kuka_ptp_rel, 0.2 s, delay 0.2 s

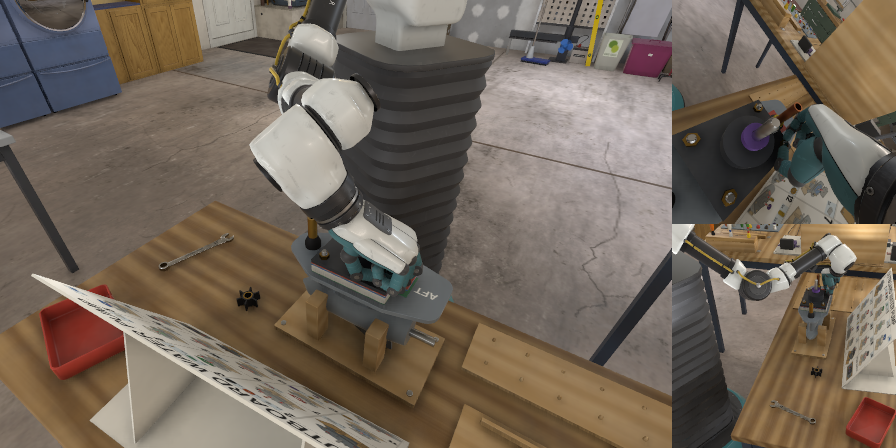R joints 31 35 72 64 -90 -63, 510 -400 193, 0 0 -100, 54 84 0, 1, tips 17 36 106, 18 60 107, 6 43 71, -9 40 63, -21 39 57. Torso joints 450. Base. Camera 797 -609 562, -71 35 -61, 44 90 1

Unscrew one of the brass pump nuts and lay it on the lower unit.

PTP_REL {A1 2.40, A2 -0.81, A3 -3.68, A4 -1.79, A5 -1.83, A6 -4.84}
GRIP(0.0)
SET_thumb({thumb_x -1.9, thumb_y -12.4, thumb_z 5.7})
SET_index({index_x -2.5, index_y 11.5, index_z 5.6})
SET_middle({middle_x 0.1, middle_y 0.1, middle_z 1.1})
SET_ring({ring_x 0.1, ring_y -0.2, ring_z 1.3})
